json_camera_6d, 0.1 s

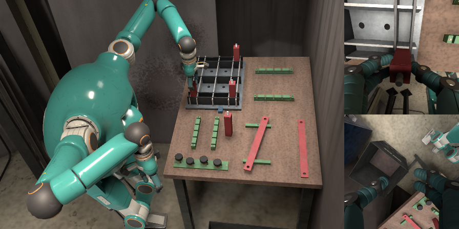R -62 222 1241, 14 71 69, -53 -54 66, 39, tips 0 -29 146, 12 27 147, -12 27 147. L 96 -135 1773, 14 66 74, -18 75 -64, 22, tips 0 19 145, 12 -20 146, -12 -20 147. Base. Camera 1267, -14 -71 -69
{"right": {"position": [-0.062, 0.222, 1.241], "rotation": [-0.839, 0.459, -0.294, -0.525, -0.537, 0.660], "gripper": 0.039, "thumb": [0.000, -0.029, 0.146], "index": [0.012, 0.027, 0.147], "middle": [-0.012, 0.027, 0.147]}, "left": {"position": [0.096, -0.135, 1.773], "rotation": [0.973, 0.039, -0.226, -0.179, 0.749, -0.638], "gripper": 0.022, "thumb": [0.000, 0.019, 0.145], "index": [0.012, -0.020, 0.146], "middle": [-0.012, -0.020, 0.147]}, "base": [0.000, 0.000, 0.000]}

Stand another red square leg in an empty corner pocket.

{"right": {"position": [-0.062, 0.222, 1.241], "rotation": [-0.839, 0.458, -0.294, -0.525, -0.537, 0.660], "gripper": 0.039, "thumb": [0.000, -0.029, 0.146], "index": [0.012, 0.028, 0.147], "middle": [-0.012, 0.028, 0.147]}, "left": {"position": [0.096, -0.134, 1.774], "rotation": [0.973, 0.040, -0.226, -0.179, 0.749, -0.638], "gripper": 0.027, "thumb": [0.000, 0.023, 0.145], "index": [0.012, -0.023, 0.146], "middle": [-0.012, -0.022, 0.147]}, "base": [0.000, 0.000, 0.000]}
